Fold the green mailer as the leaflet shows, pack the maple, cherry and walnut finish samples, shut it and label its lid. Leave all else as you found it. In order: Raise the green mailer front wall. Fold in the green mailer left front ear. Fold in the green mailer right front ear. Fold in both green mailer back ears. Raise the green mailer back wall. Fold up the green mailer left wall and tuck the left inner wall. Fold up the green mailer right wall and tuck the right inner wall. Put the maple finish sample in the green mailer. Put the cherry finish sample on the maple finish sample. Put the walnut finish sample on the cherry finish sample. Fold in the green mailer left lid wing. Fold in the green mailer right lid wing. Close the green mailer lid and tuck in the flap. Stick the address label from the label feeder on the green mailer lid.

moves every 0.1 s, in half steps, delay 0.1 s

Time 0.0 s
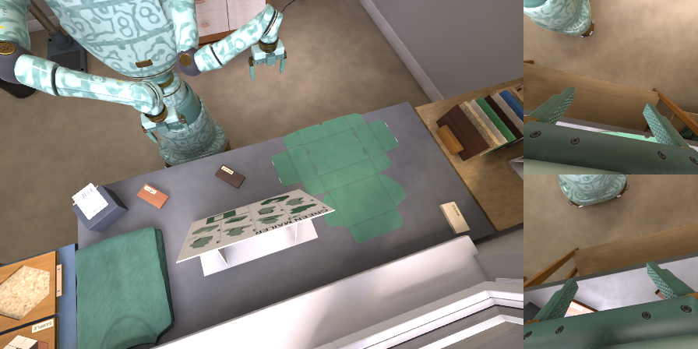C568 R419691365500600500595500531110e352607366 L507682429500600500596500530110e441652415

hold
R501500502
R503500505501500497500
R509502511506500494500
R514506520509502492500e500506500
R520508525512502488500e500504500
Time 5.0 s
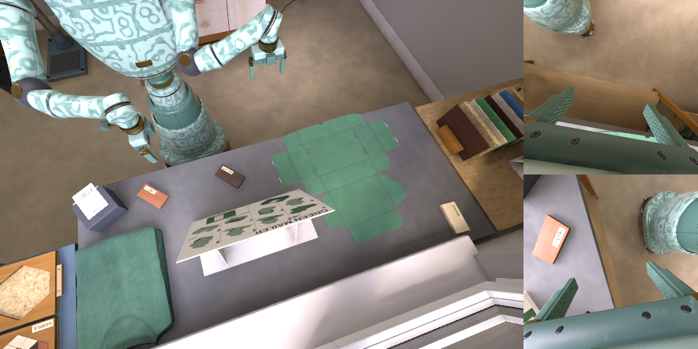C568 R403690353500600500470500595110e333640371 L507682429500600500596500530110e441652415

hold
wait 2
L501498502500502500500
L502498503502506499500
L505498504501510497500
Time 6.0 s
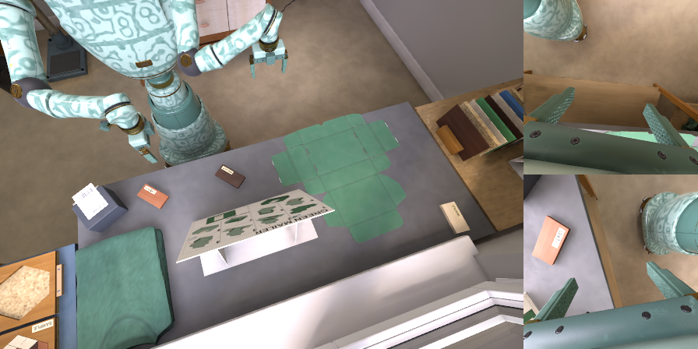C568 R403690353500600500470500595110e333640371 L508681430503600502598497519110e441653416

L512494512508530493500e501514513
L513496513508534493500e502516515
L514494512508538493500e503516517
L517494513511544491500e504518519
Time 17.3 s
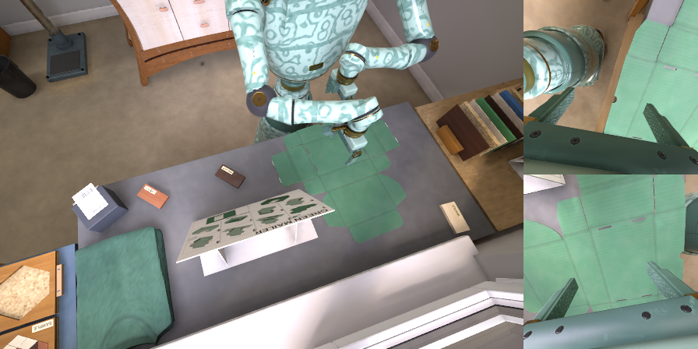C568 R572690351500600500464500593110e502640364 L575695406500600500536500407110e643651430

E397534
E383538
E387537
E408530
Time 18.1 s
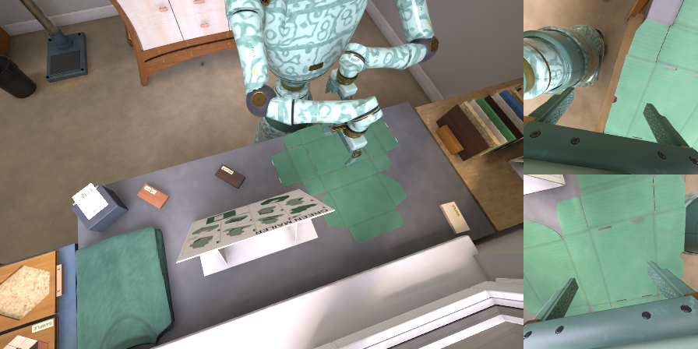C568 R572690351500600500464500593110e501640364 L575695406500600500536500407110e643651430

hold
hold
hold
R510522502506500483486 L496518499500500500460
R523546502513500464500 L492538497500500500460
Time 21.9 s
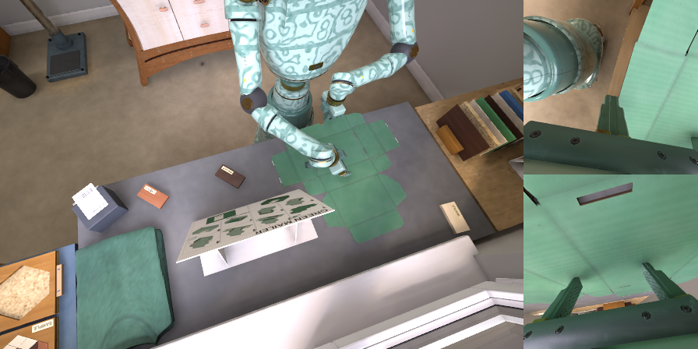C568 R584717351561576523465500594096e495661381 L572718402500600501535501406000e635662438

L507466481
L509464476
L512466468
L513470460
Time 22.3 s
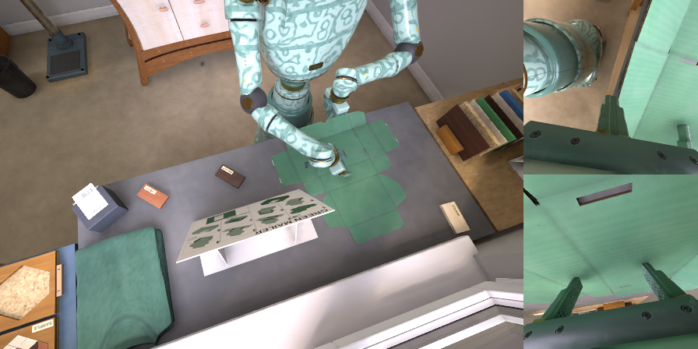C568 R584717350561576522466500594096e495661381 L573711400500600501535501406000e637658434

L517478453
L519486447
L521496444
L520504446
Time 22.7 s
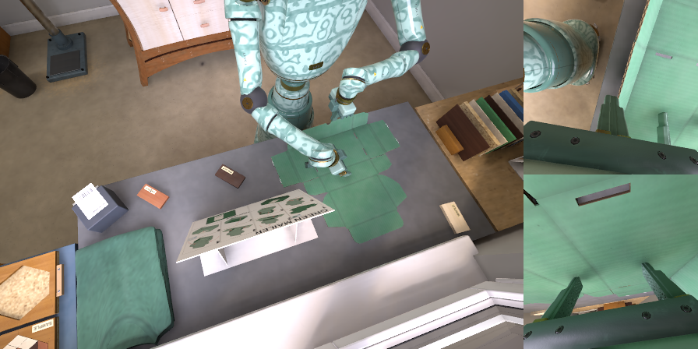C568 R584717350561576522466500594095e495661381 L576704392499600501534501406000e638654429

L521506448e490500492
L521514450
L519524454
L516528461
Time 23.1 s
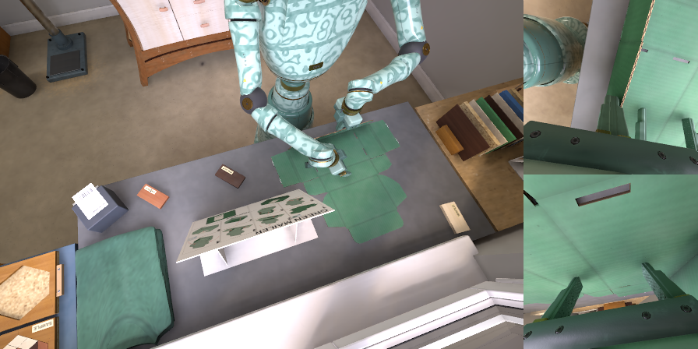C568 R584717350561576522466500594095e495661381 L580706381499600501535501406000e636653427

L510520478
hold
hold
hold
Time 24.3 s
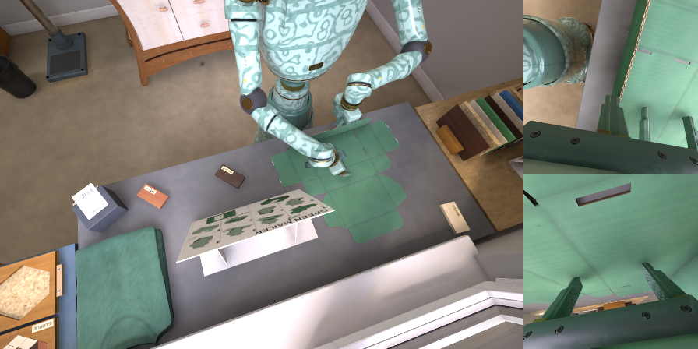C568 R584717350561576522466500594095e495661381 L578702387500600499535499406000e638653428

L503518589503500499540e523522547
L541526579503500499540
L573530568500500500540
L589530559500500500540
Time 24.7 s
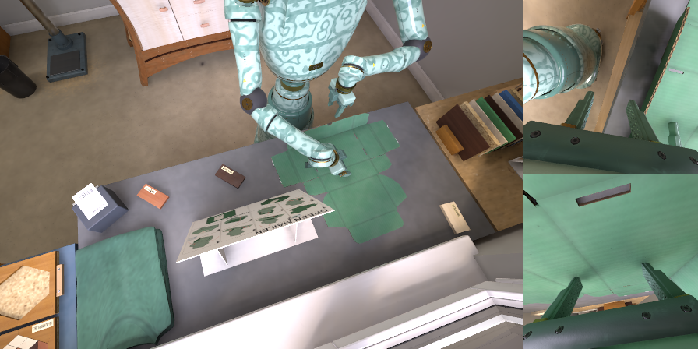C568 R584717350561576522466500594095e495661381 L579705406500600500535500406052e644656438

L594530552502500501523
L591528549
L573522540
L550514527
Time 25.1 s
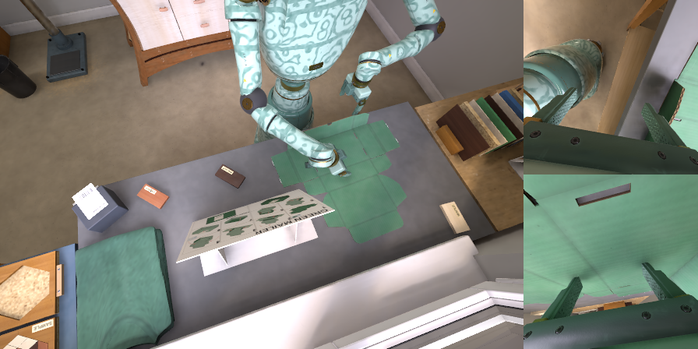C568 R584717350561576522466500594095e495661381 L599712418500600500535500406104e659651458

L527508514
L509504505501500498500
hold
hold
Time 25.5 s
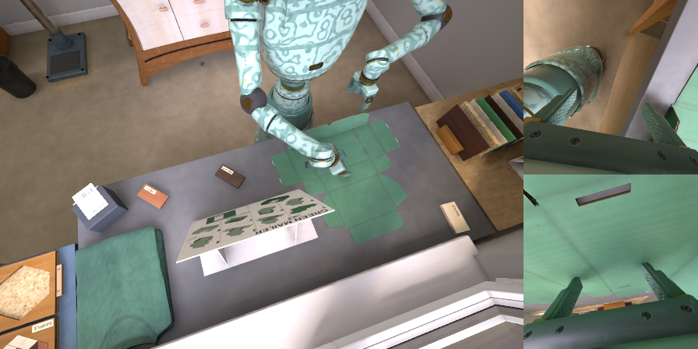C568 R584717350561576522466500594095e495661381 L605714423500600500535500406104e663648465

L507500481
L514500462
L517498455
L517498455
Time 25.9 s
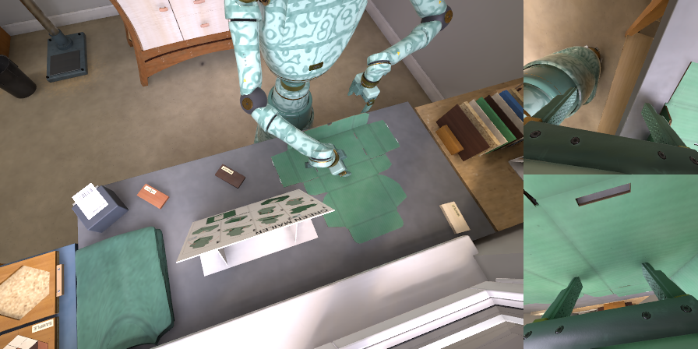C568 R584717350561576522466500594095e495661381 L607714419500600500535500406104e663648463

L515500454
L511500453
L503500452
L495500451
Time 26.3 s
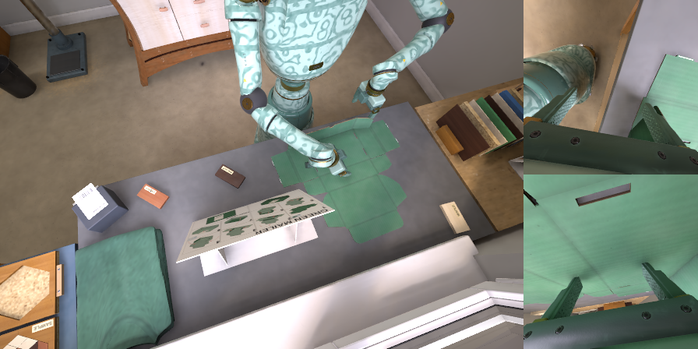C568 R584717350561576522466500594095e495661381 L610714409500600500535500406103e662648458

L485500454
L479498458
L473498464
L465500468499500502493
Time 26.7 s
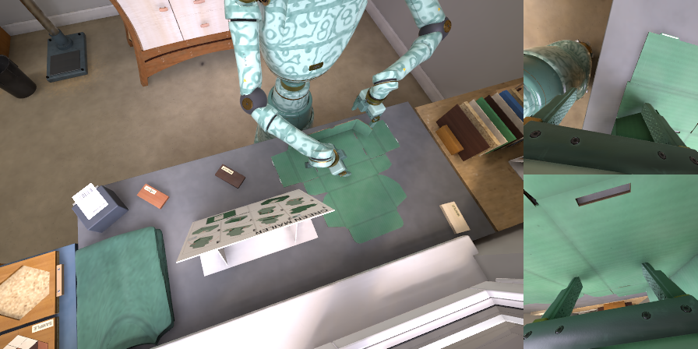C568 R584717350561576522466500594095e495661381 L607714399500600501535500406103e658649449

L460500475
L458500480
L454500485
L453500489
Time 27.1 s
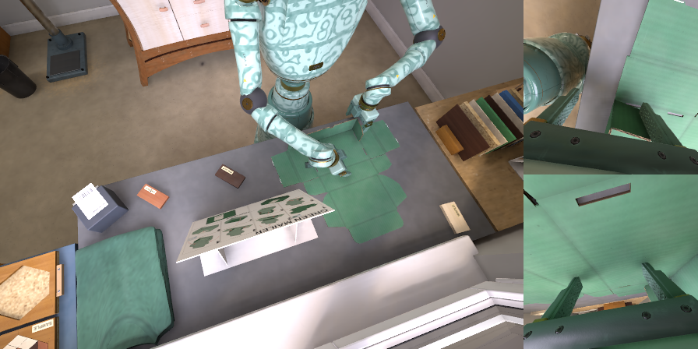C568 R584717350561576522466500594095e495661381 L599714393500600500535501406096e652652442

L454500492e467516479
L460500492500500500460
L477500492500500500460
L495498492500502500460
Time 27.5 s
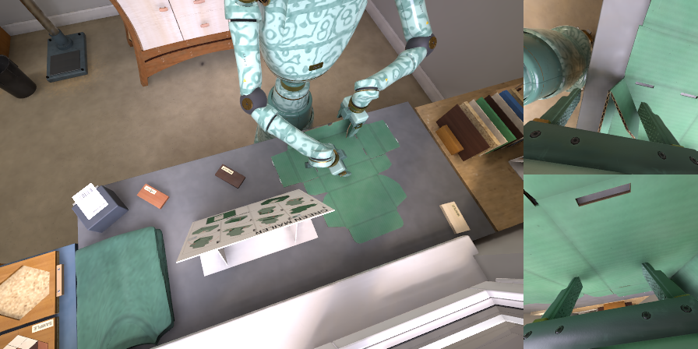C568 R584717350561576522466500594095e495661381 L590714391500600500535500406091e645655437

L501498492500502500460
L503500492500500500460
L501502496502500501490
L499500497502502501495
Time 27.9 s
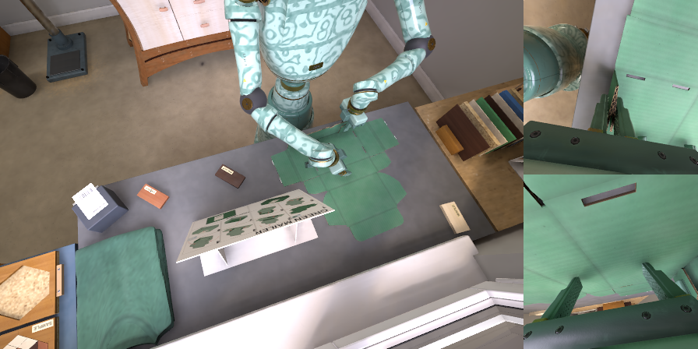C568 R584717351561576523465500594096e495662382 L589714388501600499535499406010e644654435

L500500494502502501495
L501498492499500502495
L501498492
L501498492500502500500
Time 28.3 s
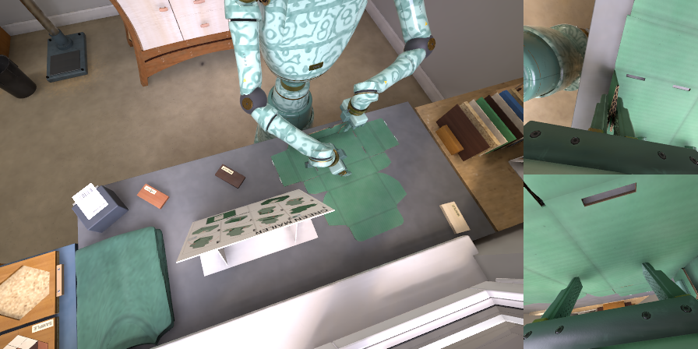C568 R584717351561576523466500594096e495661382 L589714388500600500535500406010e644654435

hold
L500498496498502499500
hold
hold
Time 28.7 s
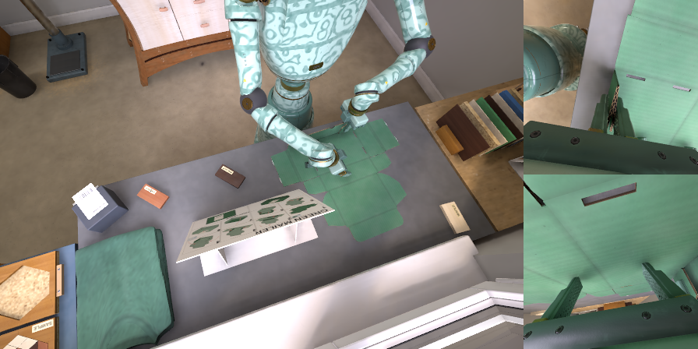C568 R584717351561576522466500594096e495661381 L589714387500600501535501406010e644654435

hold
hold
L500498496498502499512
hold
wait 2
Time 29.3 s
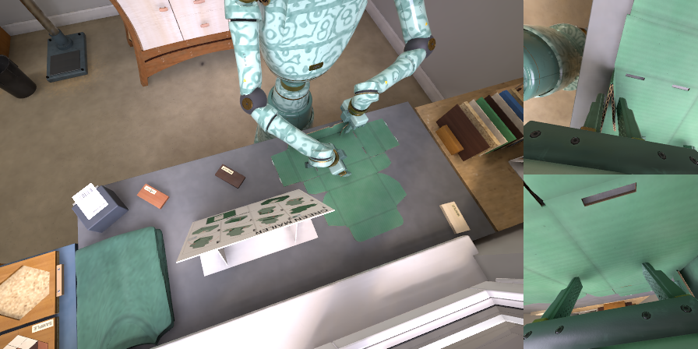C568 R584717351561576522466500594096e495661381 L589713387500600500535500406022e644654435

L500500496500500500540
L498498493502500501540
L499496491502500501540
L499494491500500500540
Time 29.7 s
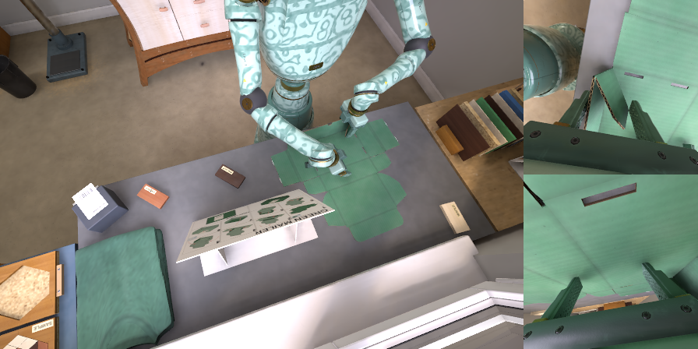C568 R584717351561576522466500594096e495661381 L589713386500600500535500406062e643654434

L499482491500500500527
L500464494
R495512502496498511484 L500446494500500500500
R485506501490498526500 L501430492
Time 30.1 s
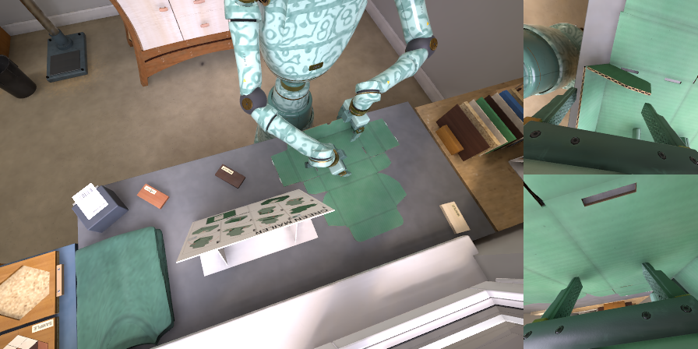C568 R584717351561576522466500594096e495662381 L589710385500600500535500406104e644652432

R474498501485500539500 L505434474
R466486500481500551500 L512452445
R463476497479500556500 L515474418
R461474496481500557500 L522496401e460492464
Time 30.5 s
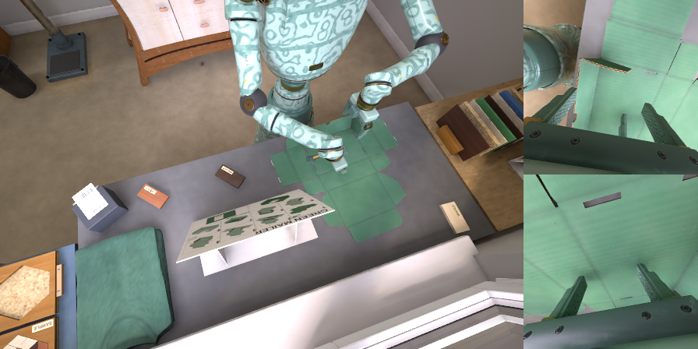C568 R579716351538591514465500594080e495658377 L590696378500600500535500406104e645644425

R445474492484500549524 L519530409
R419476487486500538500 L508572439
R397482483492500523500 L498588465
R387486484 L495582483
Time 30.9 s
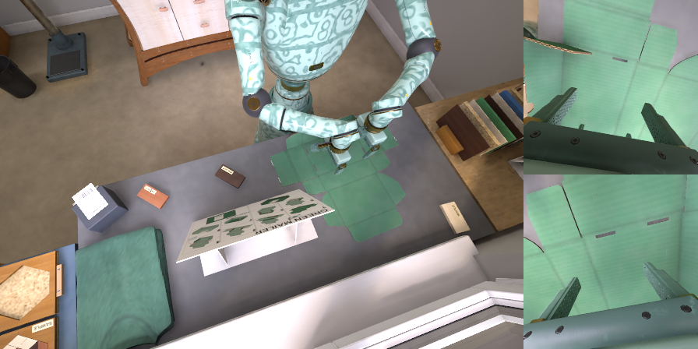C568 R567711349504600501466500594104e496652372 L594702359500600501535501406104e635645418

R384490485 L498562495
R382490484 L498542499
R386492503 L499528502
R393494531 L499522502
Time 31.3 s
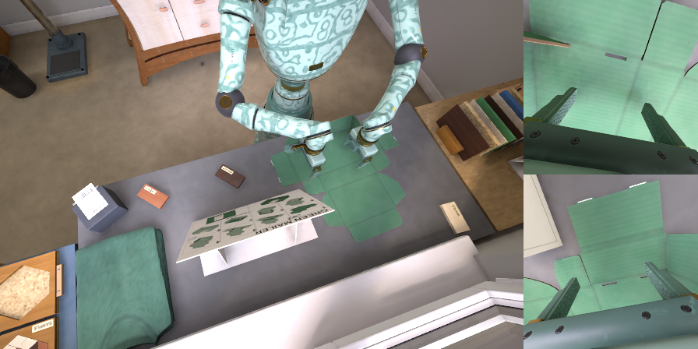C568 R542708344501600500465501594104e474650371 L593716357500600501535501406104e628650419

R409498562 L499516502
R433500588e421494541 L499514502
R451502603501500503500
R458504608 L499516502
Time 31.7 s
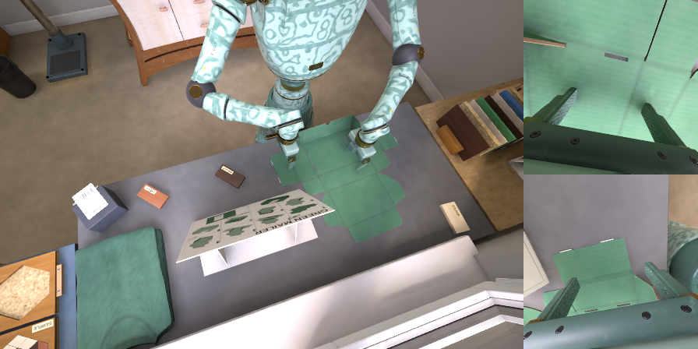C568 R524708354501600499465501594104e453647378 L593718357500600500535500406103e627650419

R460506609
R461506611
R481510597
R515522569
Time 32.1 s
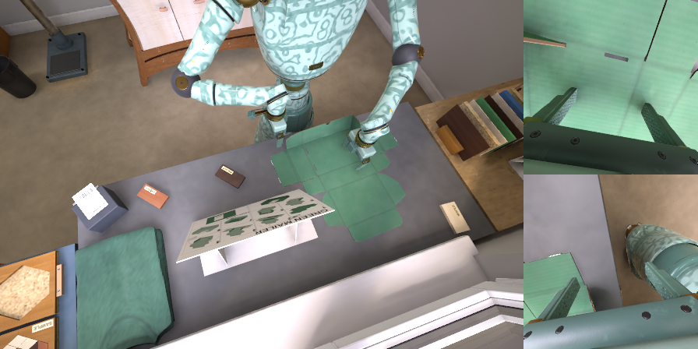C568 R513708381500600499466501594104e441645387 L593718357500600500535500406103e627650419

R540528542
R548528520
R538520508
R518508503
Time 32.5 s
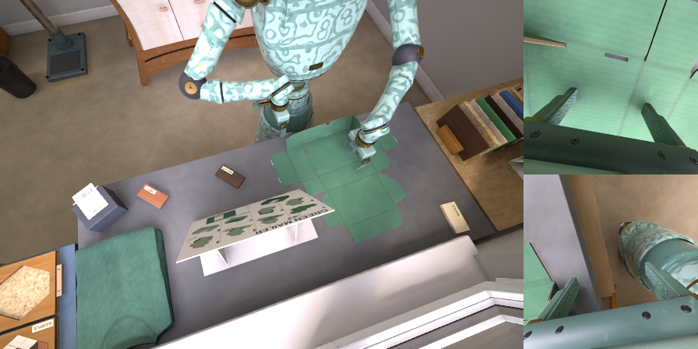C568 R518713392500600500466500594104e447653390 L593718357500600500535500406103e627650419

R504500500
hold
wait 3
R500500496
hold
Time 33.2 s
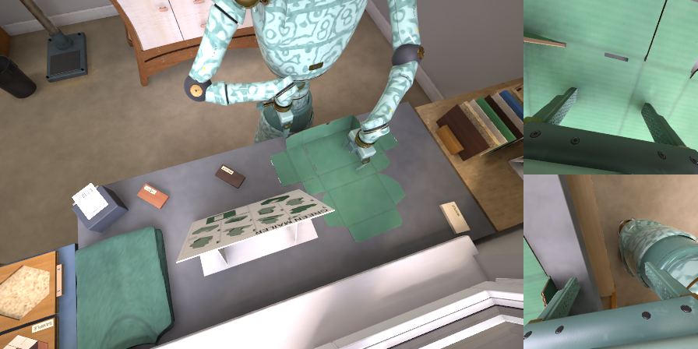C568 R521715393500600500466500594104e449655390 L593718357501600500535500406103e627650419

hold
hold
R505500481
R510500461
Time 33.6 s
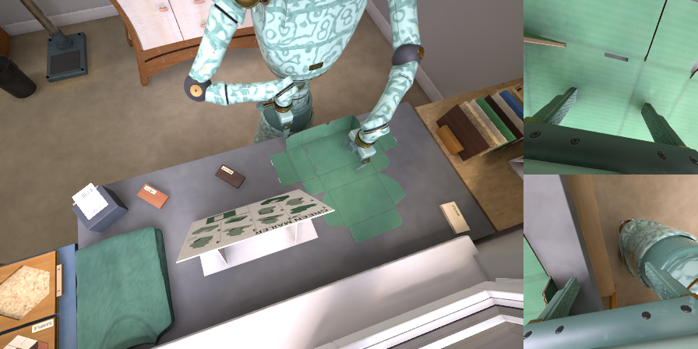C568 R521715392500600500466500594104e449655390 L593718357501600500535500406103e627650419

R513500454
R515500454
R518500458
R522498457
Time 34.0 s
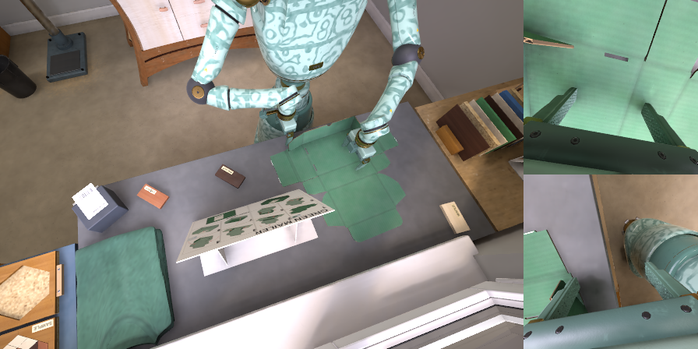C568 R524715382500600500465500594104e452654386 L593718357501600500535500406103e627650419

R529500462e530510488
R536500466
R539500476
R543498482
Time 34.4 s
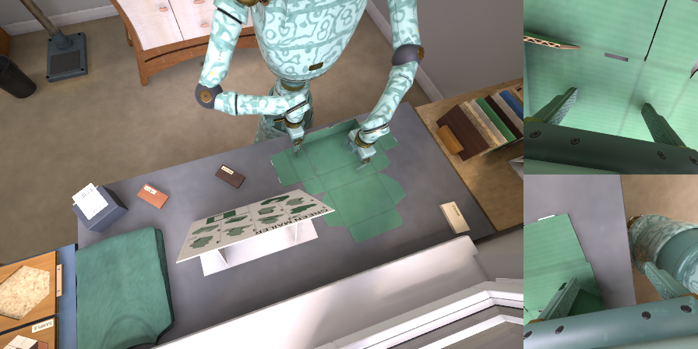C568 R531715375500600500466500594104e458656383 L593718357501600500535500406103e627651419

R546500491
R546500496500498500492
R545500504
R545500510
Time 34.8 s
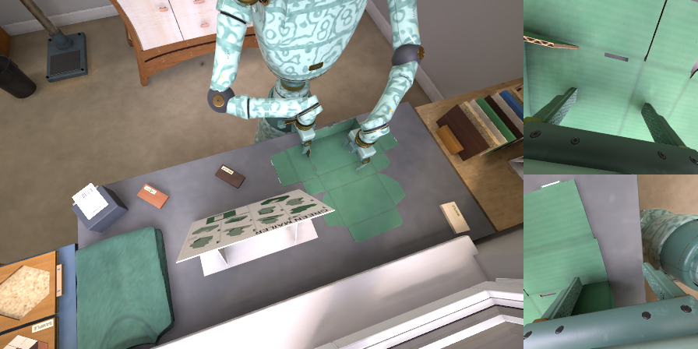C568 R540715373500600500465500594096e468658381 L593718357501600500535500406103e627651419

R543500516
R542500520
R541500522
R535500520500500500460
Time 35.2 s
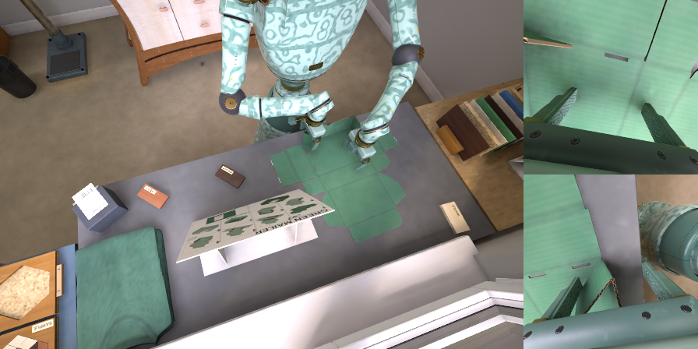C568 R551715378500600500465500594096e477660380 L593718357501600500535500406103e627651419

R523500508501500498460
R510500497501500498460
R503500491500500500460
R503500491500500500490
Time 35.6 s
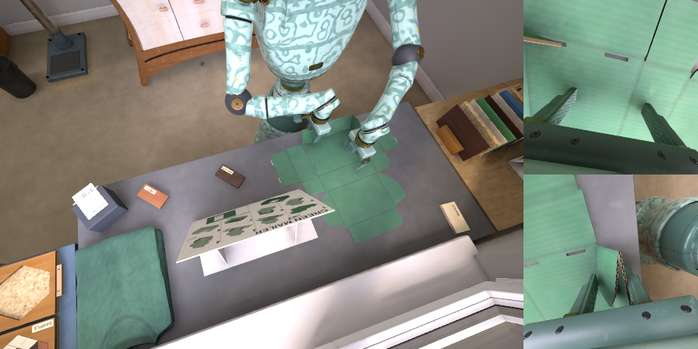C568 R555714379500600500465500594028e482661380 L593718357500600500535500406103e627651419

R503502497502500501491
R504502495502500501490
R503500491500500500490
R502500494502500501494
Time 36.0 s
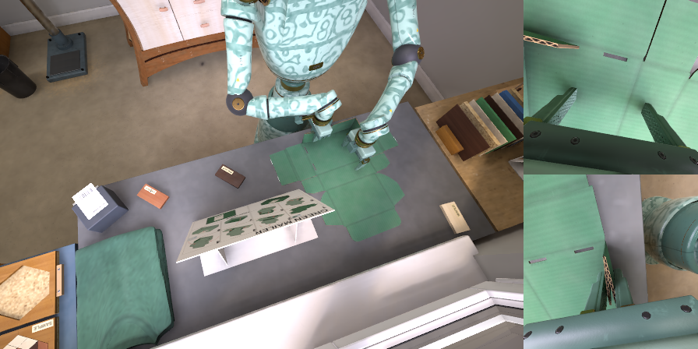C568 R556714377500600500465500594017e483660380 L593718357500600500534500406104e627651419

R503500492502500501491
R501500496500498500495
R501500496500498500495
R501500496500500500495
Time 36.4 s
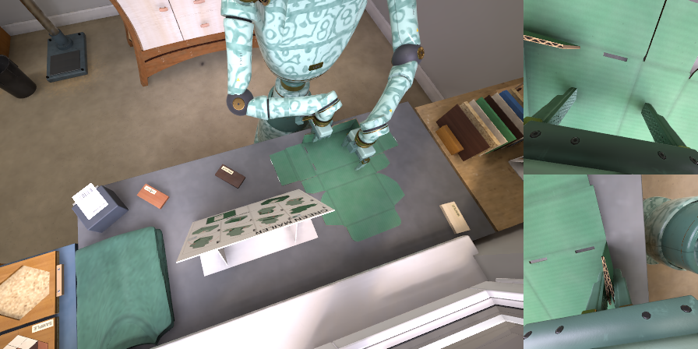C568 R556714377500600500465500594010e484660380 L593718357500600500534500406104e627651419

hold
hold
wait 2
L503488503500500500476
L502460505
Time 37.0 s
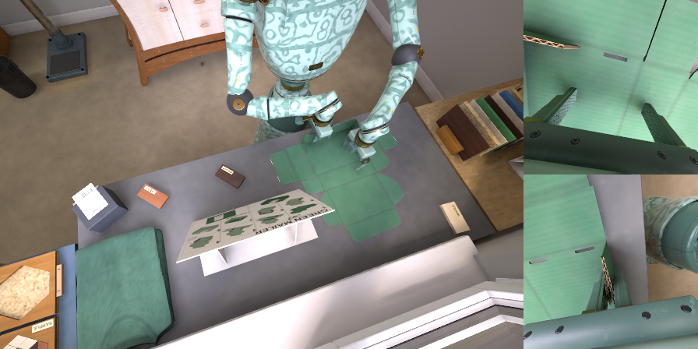C568 R556714376500600500466500594010e484660379 L593718357500600500534500406104e627651419

L499438502
L498442506500498500500
L499464504
hold
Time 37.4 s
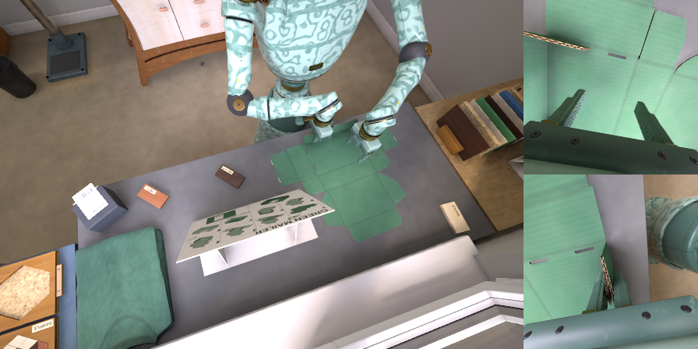C568 R556714376500600500465500594010e484660379 L593707358500600499535499406080e632648419

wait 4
L499500502
hold
hold
L499500502
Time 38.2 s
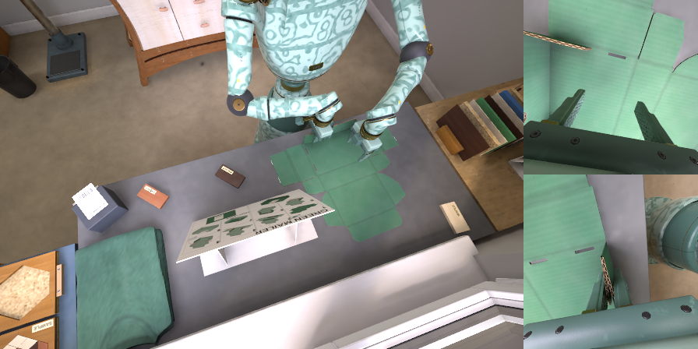C568 R556714376500600500466500594010e484660379 L593706358500600500535500406080e632647419

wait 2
R500500504 L522488504500482500460
R504500508 L545476506500464500460
R505500510500502500500 L559468507500452500460
R505500510500504500500 L566464507500444500461
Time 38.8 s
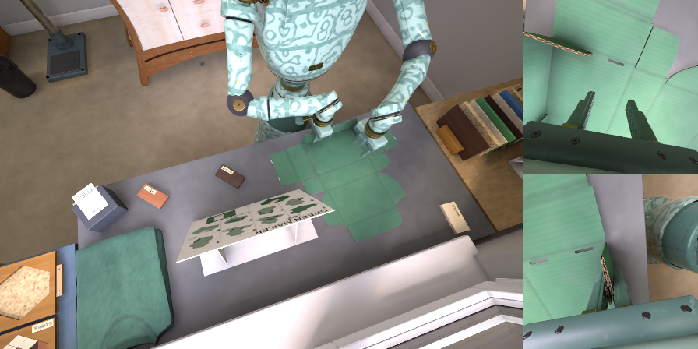C568 R556714377500600500466500594010e484660380 L598704359500600500548500412039e636646420

R505500510500504500500 L568468506500442500500
R504500512500504500500 L566476505502440501500
R504500512502506501500e505508510 L563488502502440501500
R506500513502506501500 L560502499500440500500
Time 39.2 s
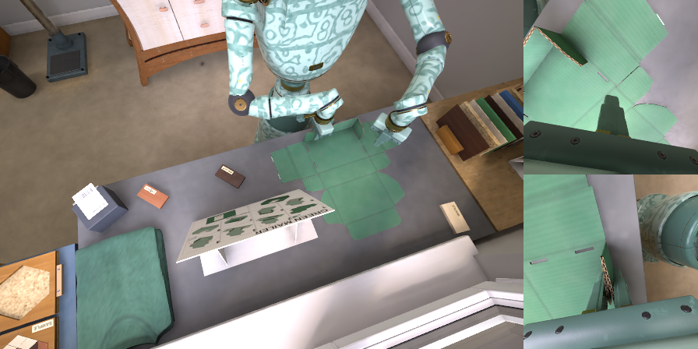C568 R558714379500600499469501595010e485661380 L612697360500600500581500442000e646642424

R506500513500506500500 L556518497500440500500
R504500512 L555528497500442500500
R504500512502502501500 L553532494500442500500
R505500510503504499500 L551534493500442500500
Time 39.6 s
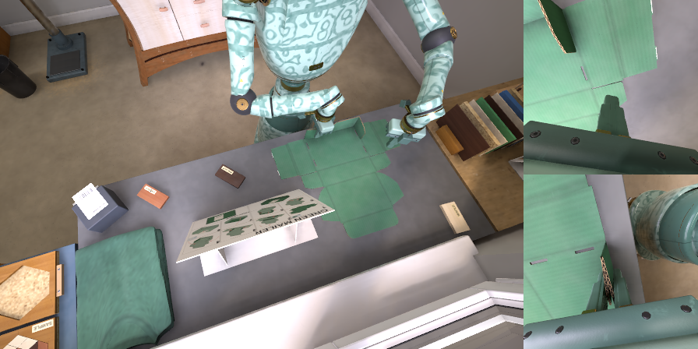C568 R559714381500600499473501596010e486662382 L625701359500600500599500484000e650641428

R504500508 L543530494500450500500
R502500507500502500500 L534522495498462499500
L518512498498478499500
hold
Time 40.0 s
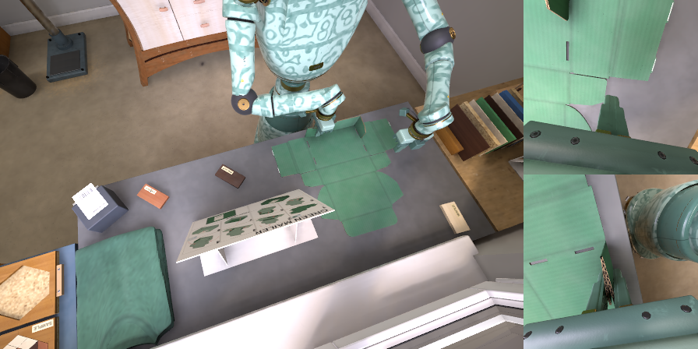C568 R559714383500600500475500597010e487662382 L635707358499600500597501522000e650643429

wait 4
R499500502
hold
hold
R499500502500500500512
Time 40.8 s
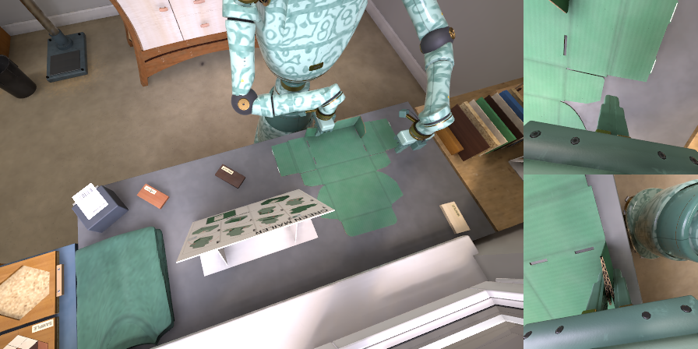C568 R559714383500600500475500597010e487663382 L636708358500600500597500525000e650643429

hold
hold
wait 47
R500498500500500500540
R503498499500500500540
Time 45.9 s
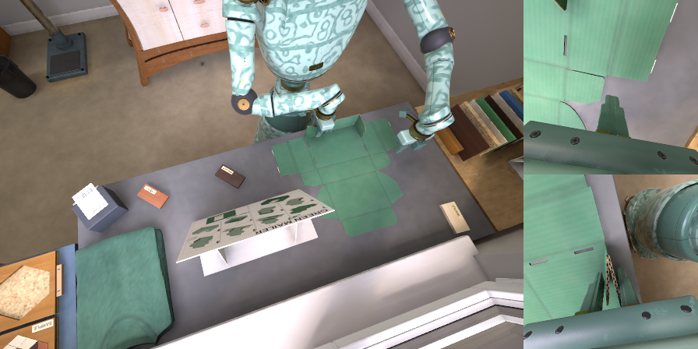C568 R559714384500600500475500597022e487663383 L636708358500600500597500525000e650643429

R506496496500500500540
R507494494500500500540
R506488496501500498540
R504472495500500500533
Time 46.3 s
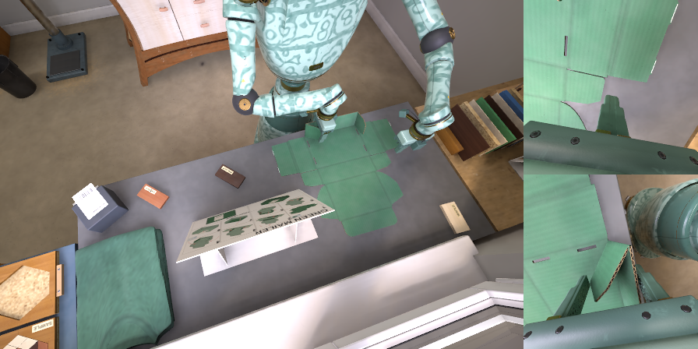C568 R561713382500600500475500597086e488662382 L636708358500600500597500525000e650643429

R501452496
R504434495
R502426488500500500460
R496438460502506501460
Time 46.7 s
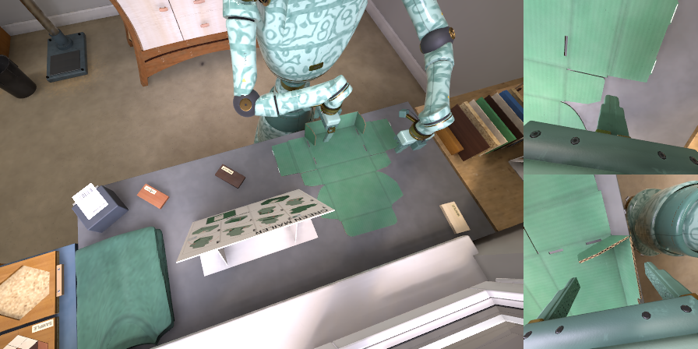C568 R561704381500600499475501597104e489658377 L636708358500600500597500525000e650643429

R488458429502516501460e490468471
R483478419500534500460e485480484
R480494420500550500460
R479502424500556500477
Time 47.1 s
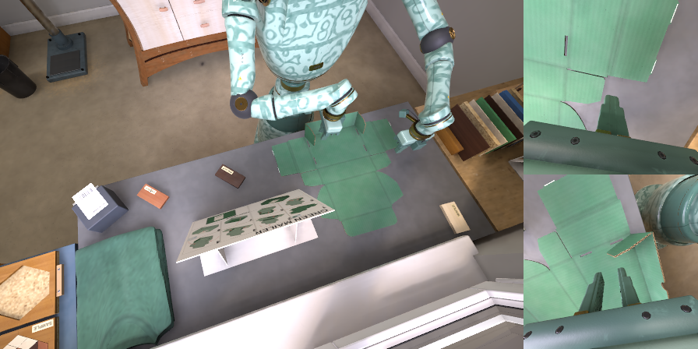C568 R559694366500600500494500600012e488651371 L636708358500600500597500525000e650643429

R480502427498558499500
R478504432498560499500
R475508440500558500500
R471514447500558500500e487502501
